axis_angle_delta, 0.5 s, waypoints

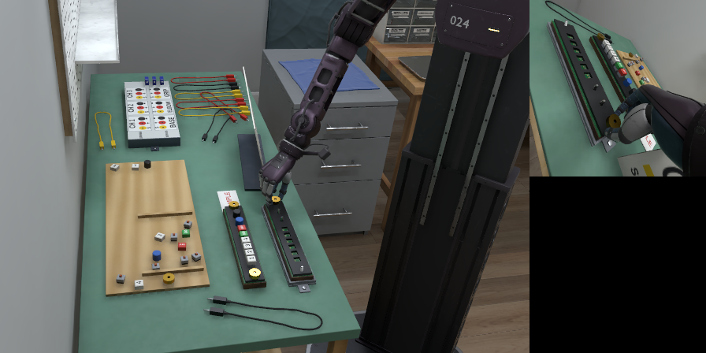R 150 -361 44, 0 0 -100, 97 -23 0, 12, tips 12 21 105, 12 56 106, 5 37 62, -8 34 56, -18 32 50. Base. Camera 1223 226 896, -73 -42 -54, -54 84 7

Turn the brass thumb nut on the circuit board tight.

position: 0.0 0.0 0.0; rotation: 0.00 0.00 -1.00 40.0; gripper: 0.0; thumb: 0.2 1.6 -0.5; index: 0.2 -1.5 -0.5; middle: 0.0 0.0 -0.3; ring: 0.0 0.0 -0.3; little: 0.0 0.0 -0.2
base: 0.0 0.0 0.0
